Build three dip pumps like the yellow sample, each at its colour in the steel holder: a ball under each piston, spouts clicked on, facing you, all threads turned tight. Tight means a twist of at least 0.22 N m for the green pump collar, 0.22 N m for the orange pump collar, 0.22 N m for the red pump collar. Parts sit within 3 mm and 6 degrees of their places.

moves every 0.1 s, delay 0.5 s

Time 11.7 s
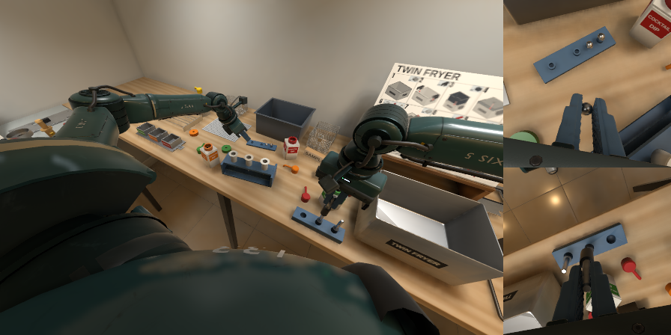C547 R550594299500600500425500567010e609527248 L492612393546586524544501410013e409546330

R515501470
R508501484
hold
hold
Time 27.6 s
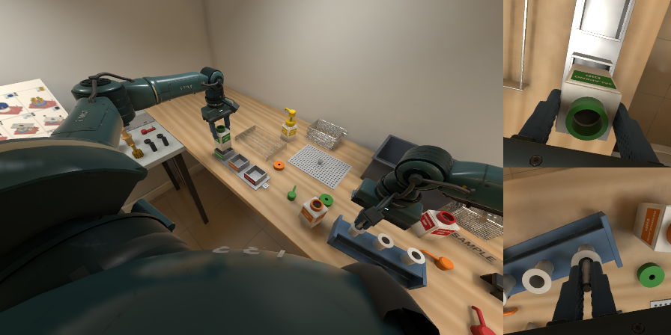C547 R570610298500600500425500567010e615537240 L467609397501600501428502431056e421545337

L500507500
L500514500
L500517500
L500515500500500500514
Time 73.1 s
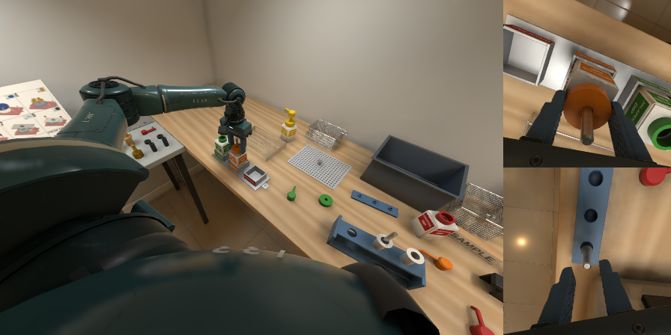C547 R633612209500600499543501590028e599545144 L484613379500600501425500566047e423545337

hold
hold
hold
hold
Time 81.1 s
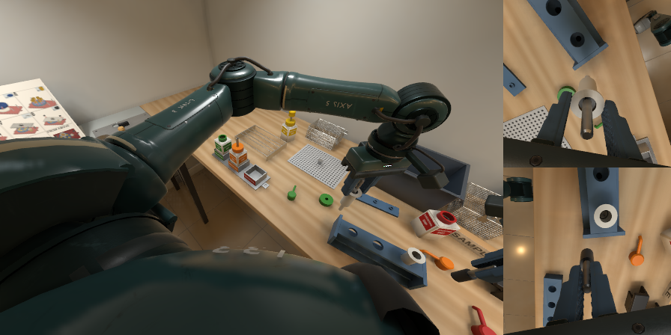C547 R600592272500600499543500590010e625532201 L557587314501600501401501489035e484535337

L457488539
L456490540
L456491540
L456493540
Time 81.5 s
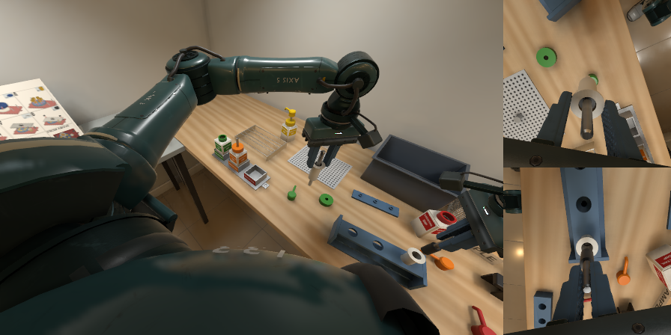C547 R597593280500600500543500590010e624532210 L538581332500600501401500489035e463533343

L457494540
L457495540
L456495540500500500500
L456495540e476497492
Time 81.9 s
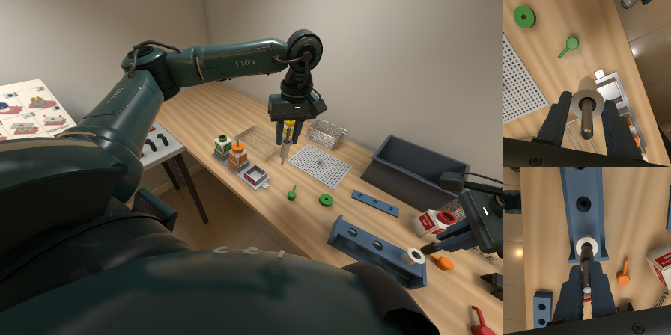C547 R598593280500600500543500590010e624532210 L518577350500600501401500490035e444532343

L456496540
L457503539501500500500
L458512538
L461522536
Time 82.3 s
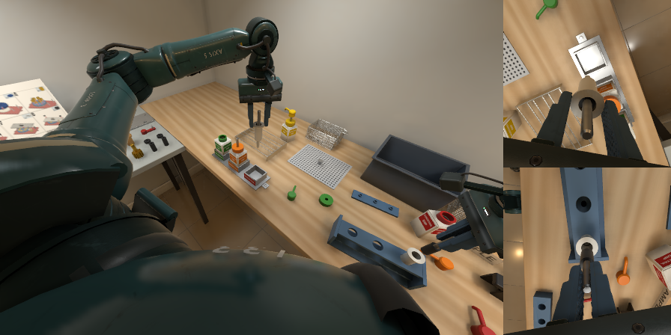C547 R598593280500600500543500590010e624532210 L499574368500600501401500490035e430533340

L465529533
L473528525
L482521517
L491510509
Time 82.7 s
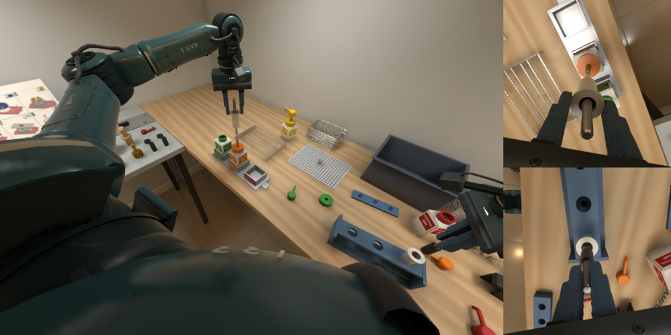C547 R598593280500600500543500590010e624532210 L480576385500600501401500490035e423534337

hold
L501500500
hold
hold
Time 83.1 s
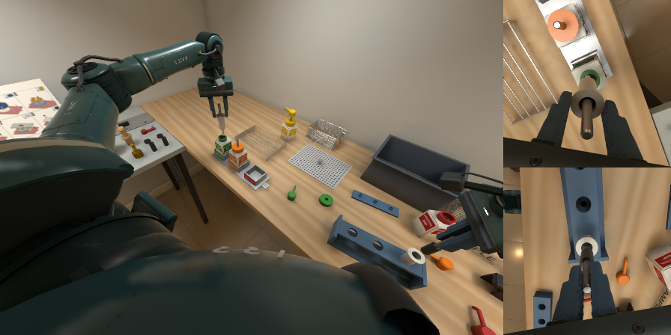C547 R598593280500600500543500590010e624532210 L467587397500600500401500490035e421538337

hold
R500509500499500500500 L501512500
R501517500 L501524501499500499500
R501516501 L500523501
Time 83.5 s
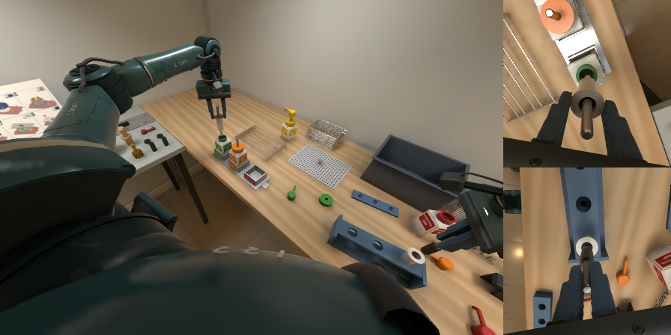C547 R598593280500600500543500590010e624532210 L467588397500600501401500490035e421538337

R501511500 L500515500500500500500
R500508500 L500510500
R500509500 L500510500
R500513500 L500513500
R500517500 L500516500
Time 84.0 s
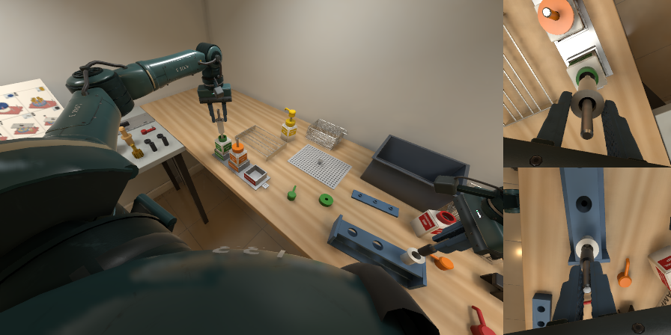C547 R598598280500600499543501590010e625534211 L467594398500600500401500490035e422540337

R500518500 L500517500
R500517500 L500517500
R500510500 L500518500
R500503500 L500516500
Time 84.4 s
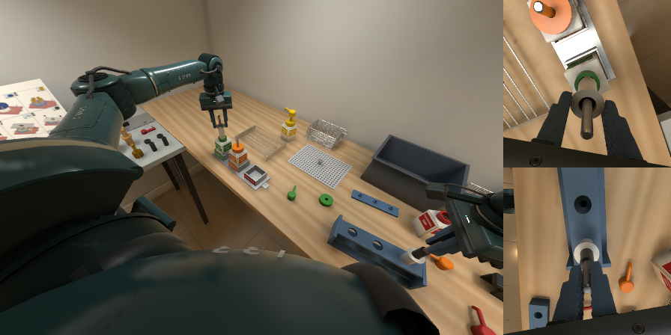C547 R598602280500600499543501590010e625536211 L467599398500600500401500490035e422542337

L500509500
L500503500
hold
hold
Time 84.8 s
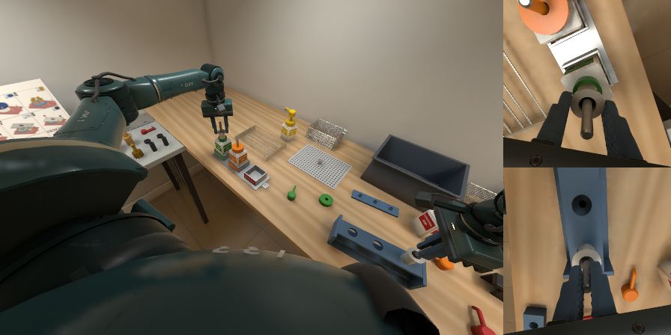C547 R598610280500600499543501590010e625539212 L467607398500600500400500490035e422545337

R500500500500500500513 L500501500500500500513
hold
hold
hold
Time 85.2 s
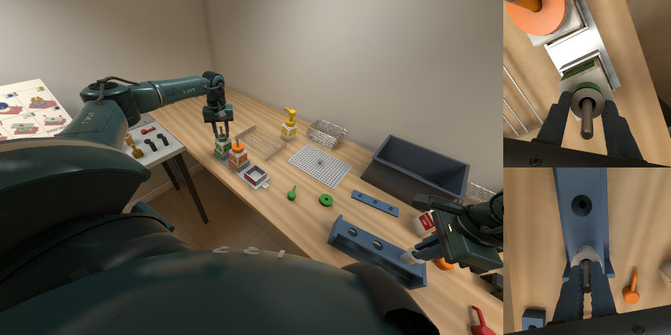C547 R598610280500600499543501590010e625539212 L467611398500600500400500490035e423546337

hold
hold
R502483500500501500500e499490500 L500482500
R504468500500503500500 L500464500e498484501
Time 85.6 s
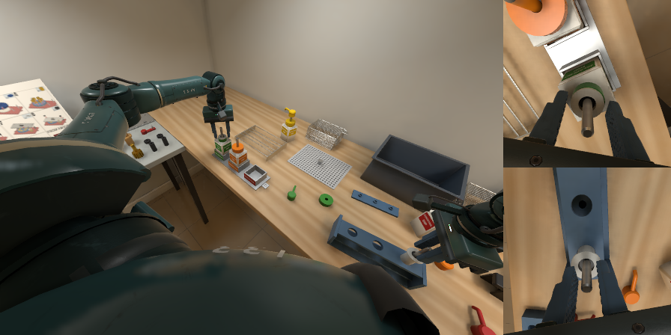C547 R598610280500600499543501590023e625539212 L467611397500600500400500490048e423546337

R511467499500506500500 L504454497
R520477500499510500528 L511455492500500500517
R529500501499515501500 L525471485499499500500
R534523502500519500500 L538491476
R538538502500521500500 L546505471500499501500
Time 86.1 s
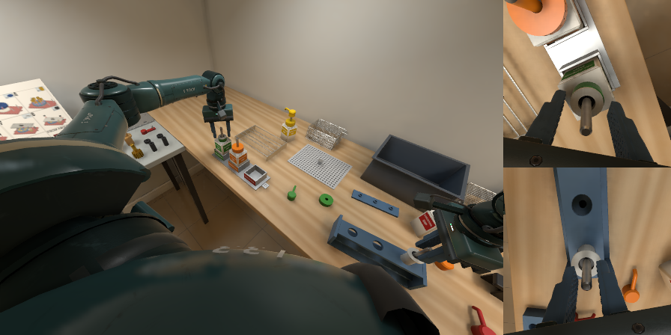C547 R598605280500600499544501590023e625535210 L467605398500600500400500490048e422542337

R540543501500521500500 L549512469500498501500
R539545501500520500500 L550514468
R536545502501519499500 L550514468499498500500
R529536501501516499500 L550514468
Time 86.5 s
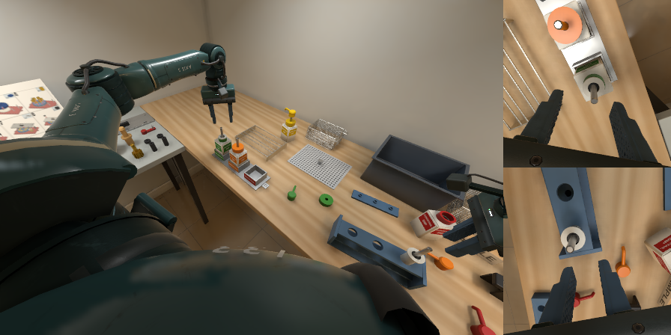C547 R608600280500600498560502580036e625535208 L475590393500600500401500489062e424538338

R520525501500511499500 L550514468500498500500
R510513501500505499500 L550514468500498500500e536502506
L550513468500498500500
R500500500501500500500 L550513469
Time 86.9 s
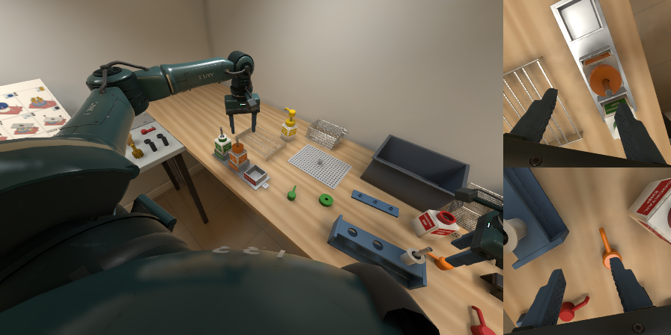C547 R625619280499600498582502557051e625543209 L496595379499600500401499487065e433541341

L549514469500499500500
L549515469500498499500
L548518469500498499500
L547523470500498500500
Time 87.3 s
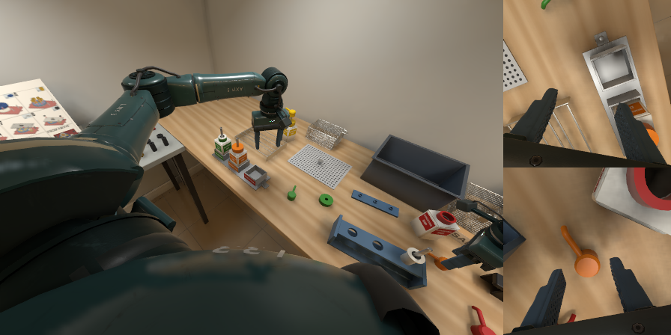C547 R633629280500600498589501546051e624546211 L518601364499600500401499484065e449542343

L545528471
L542534473500499500500
L537537477
L528532483500499499500
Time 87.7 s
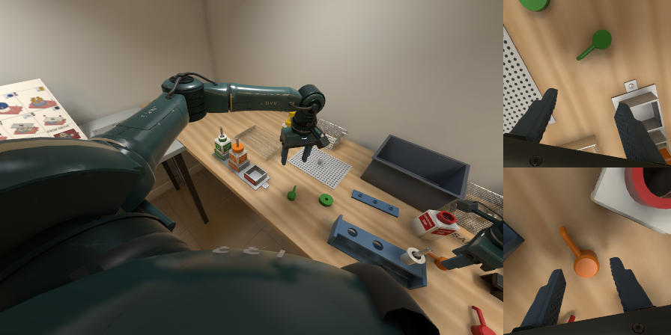C547 R632628280500600499589501546051e624546211 L540608350500600500402500481065e468546342

L518525489
L509513495
L502504498
hold
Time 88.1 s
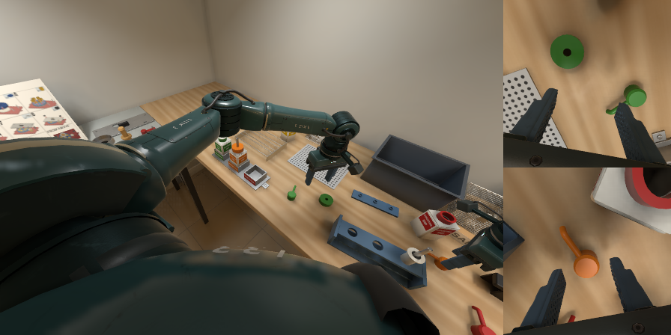C547 R632628280500600499589501546051e624546211 L559621337499600500402499479065e488554334

hold
hold
hold
R500502499500495500500 L500507500
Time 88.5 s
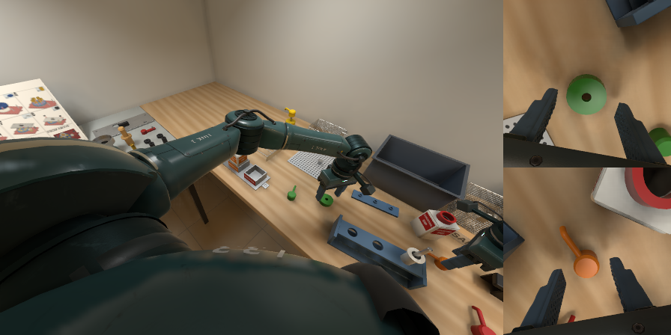C547 R632628280500600499589501546051e624546211 L566630333500600500402500478065e493558330

R500503498500489500500 L501513500
R500503498500488500500e500499500 L501514500
R500504499500491500500 L500511499
R500514500500495500500 L499507500
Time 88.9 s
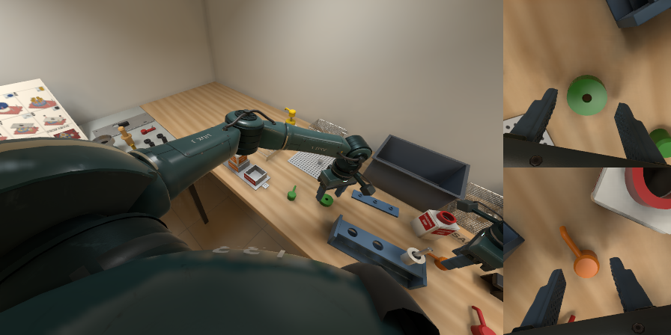C547 R632628280500600499589501546051e624546211 L566630333500600500402500479065e493558330

R500523500
R500517500
hold
hold
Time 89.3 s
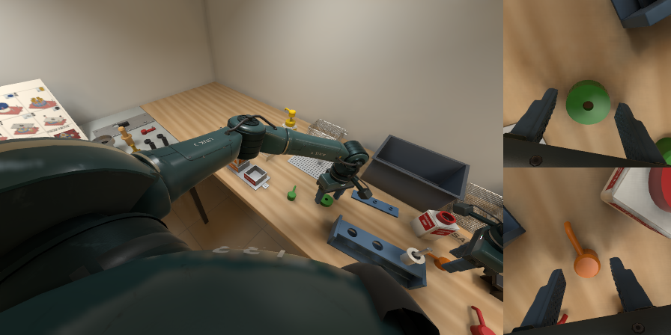C547 R632630280500600499581501559051e624547211 L566636333500600500402500479065e494561328

hold
R500500500500500500472 L500500500500500500477
hold
hold
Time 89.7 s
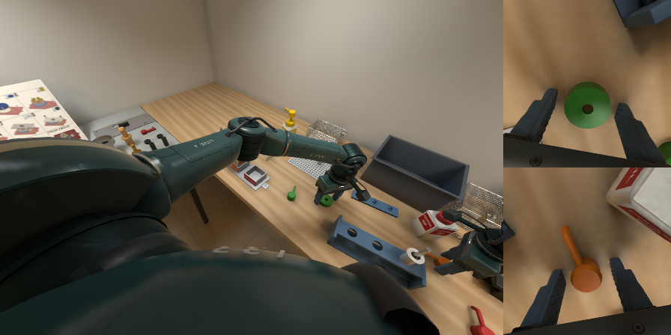C547 R632637280500600499580501560051e624550212 L566636333500600500402500479065e494561328

hold
hold
hold
R500500500500500500492
